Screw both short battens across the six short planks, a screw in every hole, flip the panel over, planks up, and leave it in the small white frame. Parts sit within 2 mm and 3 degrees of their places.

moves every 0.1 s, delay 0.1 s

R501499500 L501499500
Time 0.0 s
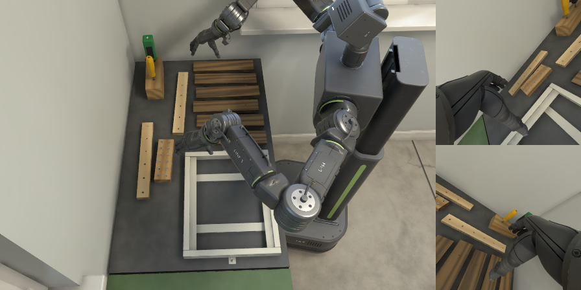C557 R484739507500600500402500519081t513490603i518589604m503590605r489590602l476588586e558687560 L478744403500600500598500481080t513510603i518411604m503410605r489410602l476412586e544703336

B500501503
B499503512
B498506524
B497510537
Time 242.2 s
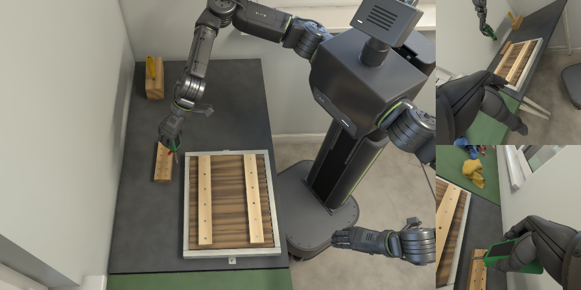C557 R458745414487599507445498417037t512502604i519551607m502553608r488553604l472545593e499682498 L589746328500600500588500453080t513510603i518411604m503410605r489410602l476412586e680709335

R473522542
R484527526
R494521512
hold
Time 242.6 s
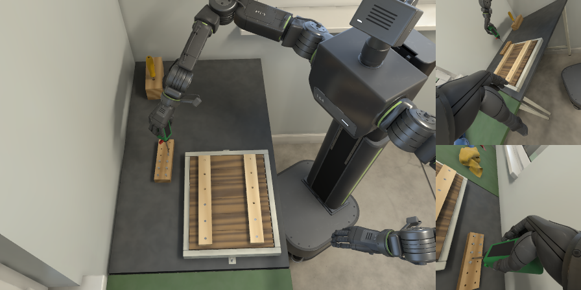C557 R449752426487599507445498417037t512502604i519551607m502553608r488553604l472545593e501686506 L589746328500600500588500453080t513510603i518411604m503410605r489410602l476412586e680709335

hold
hold
hold
hold
hold
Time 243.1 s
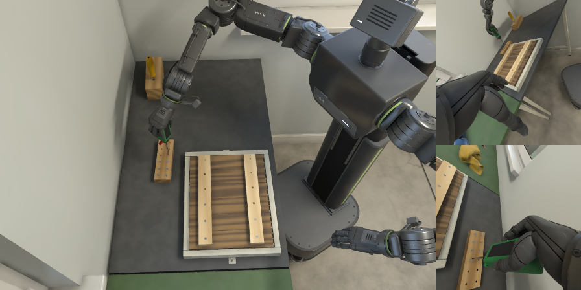C557 R449754427487599507445499417037t512502604i519551607m502553608r488553604l472545593e501688507 L589746328500600500588500453080t513510603i518411604m503410605r489410602l476412586e680709335

hold
R501498500
hold
R501498499
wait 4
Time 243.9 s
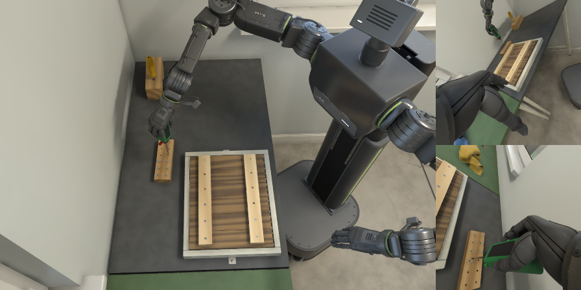C557 R449754427487599507445499417037t512502604i519551607m502553608r488553604l472545593e501688506 L589746328500600500588500453080t513510603i518411604m503410605r489410602l476412586e680709335

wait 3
R501499501501500501500
R501499502502500501500
R501500502504500502500
hold
R501499501503500501500
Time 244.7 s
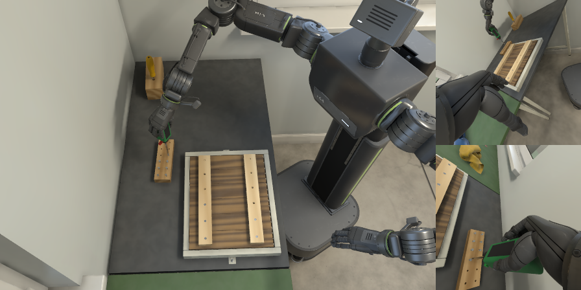C557 R449754427486599509445500417037t512502604i519551607m502553608r488553604l472545593e500687506 L589746328500600500588500453080t513510603i518411604m503410605r489410602l476412586e680709335

hold
hold
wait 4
R501500500
R501502500
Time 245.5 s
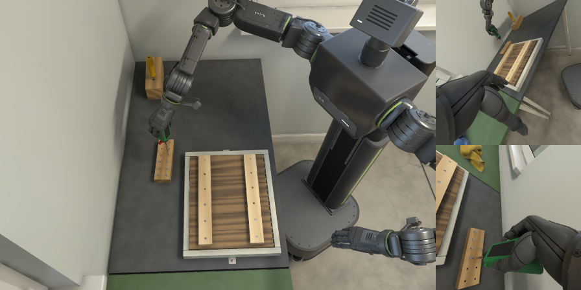C557 R449754427485598511445501417037t512502604i519551607m502553608r488553604l472545593e500687505 L589746328500600500588500453080t513510603i518411604m503410605r489410602l476412586e680709335

R500504500
R500504501
R501504501
R501504501
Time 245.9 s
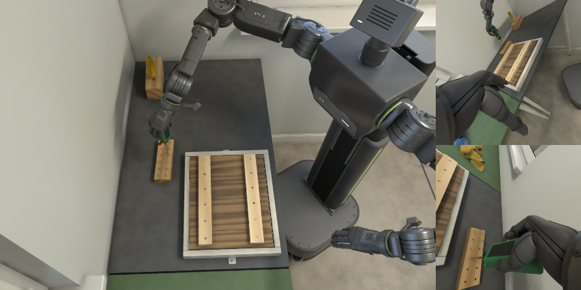C557 R449755427485598511445501417037t512502604i519551607m502553608r488553604l472545593e500688505 L589746328500600500588500453080t513510603i518411604m503410605r489410602l476412586e680709335

R502505501
R502507501
R502508501
hold
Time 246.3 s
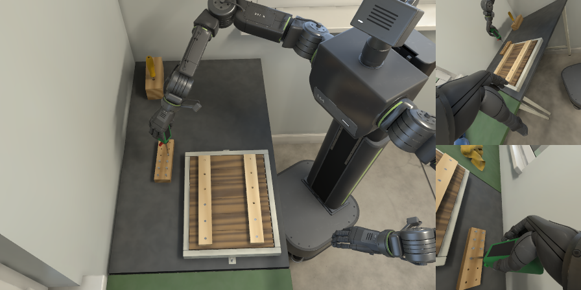C557 R449756427485598511445501417037t512502604i519551607m502553608r488553603l472545593e500688505 L590746328500600500588500453080t513510603i518411604m503410605r489410602l476412586e680709335

hold
R499505502
R500503502
R500499503
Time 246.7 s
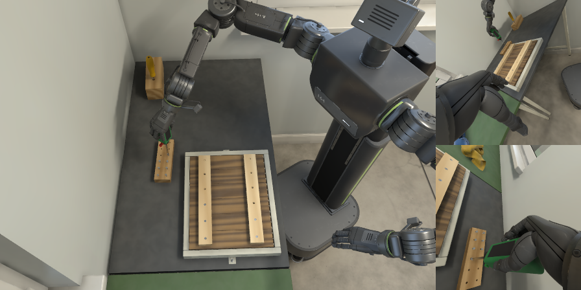C557 R449757426485598511445501417037t512502604i519551607m502553608r488553603l472545593e500688504 L590746327500600500588500453080t513510603i518411604m503410605r489410602l476412586e680709334

R500495503
R500491502
R501482502
R502473501
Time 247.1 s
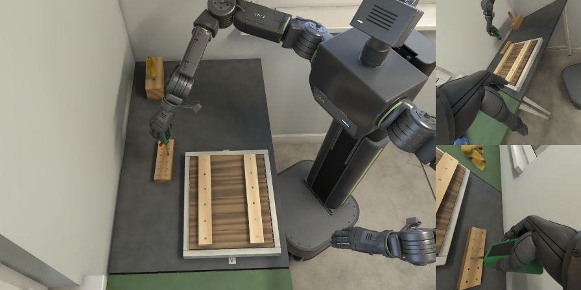C557 R449757427485598512445501417037t513502604i519551607m502553608r488553604l472545593e500688505 L589746327500600500588500453080t513510603i518411604m503410605r489410602l476412586e680709334

R502465501
R503460499
R509462495
R518468488
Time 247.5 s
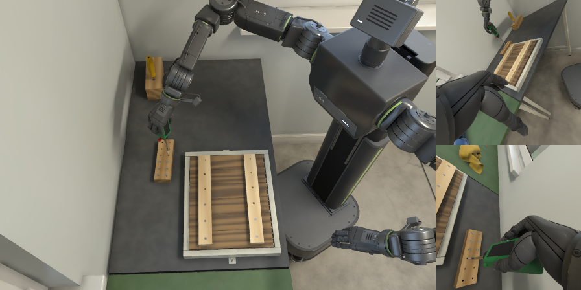C557 R449748427485598511444501417037t513502604i519551607m502553608r488553604l472545593e501686507 L589746328500600500588500453080t513510603i518411604m503410605r489410602l476412586e680709335

R533479479
R545488471
R554494465e496488481
R558497462e495487475
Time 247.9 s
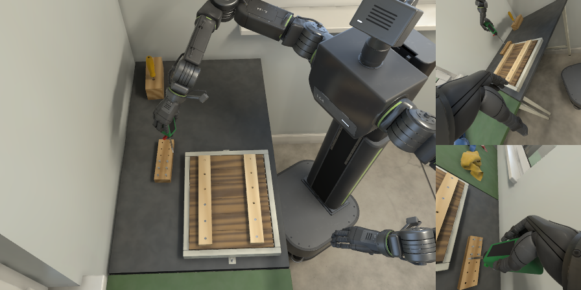C557 R457740422485598511444501417037t513502604i519551607m502553608r488553604l472545593e501682506 L589746328500600500588500453080t513510603i518411604m503410605r489410602l476412586e680709335

R560498461e494488470
R561499461e494488465
R561499461e495488461
R560500461e496488456
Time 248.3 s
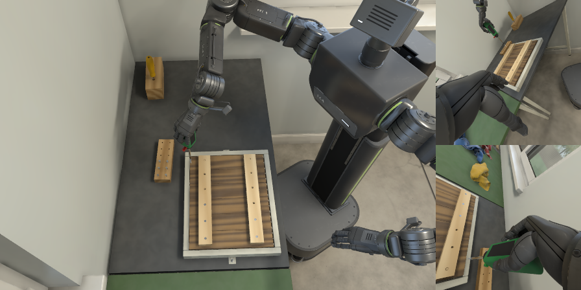C557 R475739409485598511444501417037t513502604i519551607m502553608r488553604l472545593e500679497 L589746328500600500588500453080t513510603i518411604m503410605r489410602l476412586e680709335

R560499461e497490452
R560499461e499490448
R560499462e502490445
R560499462e506491442
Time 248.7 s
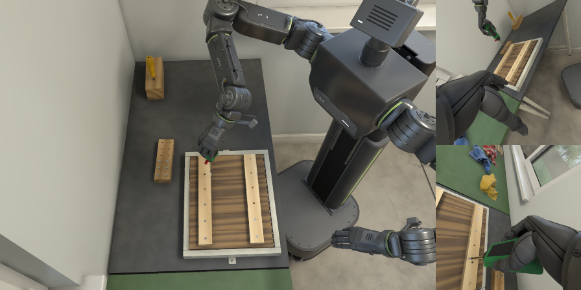C557 R496740395485598512444501417037t513502604i519551607m502553608r488553604l472545593e499674479 L589746327500600500588500453080t513510603i518411604m503410605r489410602l476412586e680709335

R560499462e510492440
R560499462e514492439
R559499463499500500500e522484438
R555500466e525484442
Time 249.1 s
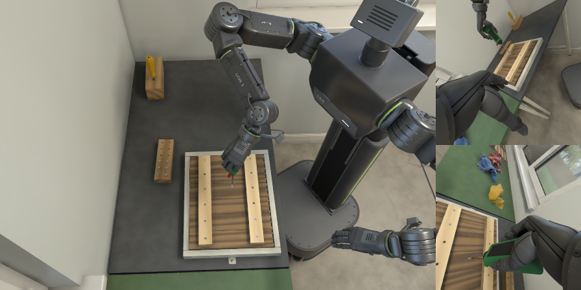C557 R514740383485598512444501417037t513502604i519551607m502553608r488553604l472545593e503671460 L589746327500600500588500453080t513510603i518411604m503410605r489410602l476412586e680709335

R544503473e522490453
R531507482e515500466
R517507491e509502480
Re504503490
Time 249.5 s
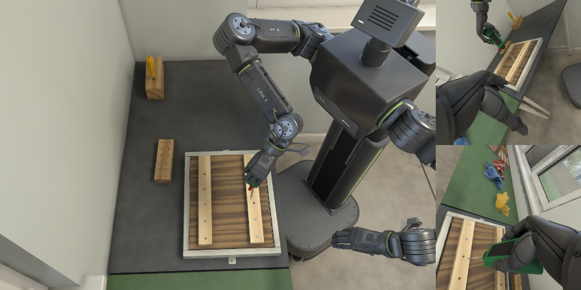C557 R527741374485598511444501417037t513502604i519551607m502553608r488553603l472545593e508669449 L590746327500600500588500453080t513510603i518411604m503410605r489410602l476412586e680709334

R502501500
hold
hold
hold
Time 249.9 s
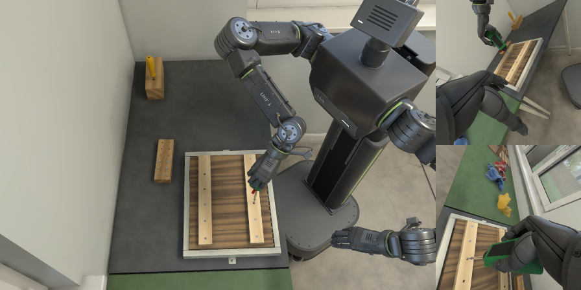C557 R529742373485598511444500417037t513502604i519551607m502553608r488553603l472545593e509669447 L589746328500600500588500453080t513510603i518411604m503410605r489410602l476412586e680709334

hold
hold
R500499503
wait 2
R500498502
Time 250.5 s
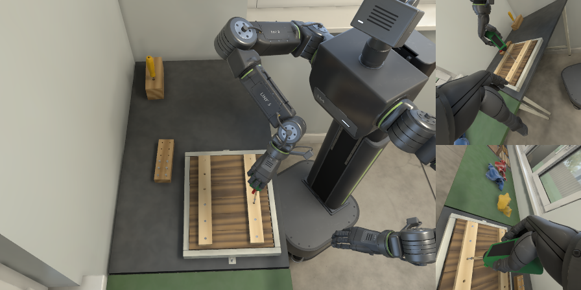C557 R529743373485598511444500417037t513502604i519551607m502553608r488553603l472545593e509669447 L589746327500600500588500453080t513510603i518411604m503410605r489410602l476412586e680709334

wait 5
R500501501
R500503501
R501507501501500500500
R501510502
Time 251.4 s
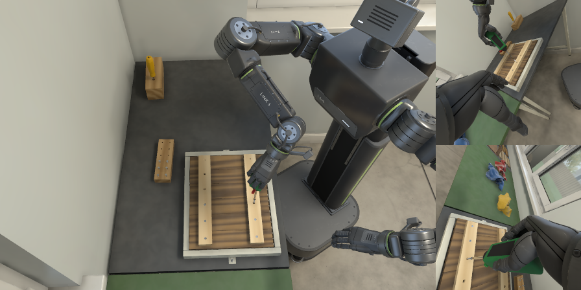C557 R528743373485598511444501417037t513502604i519551607m502553608r488553603l472545593e508670446 L589746327500600500588500453080t513510603i518411604m503410605r489410602l476412586e680709334

R501511503
R501511503
R501510503
R501509503
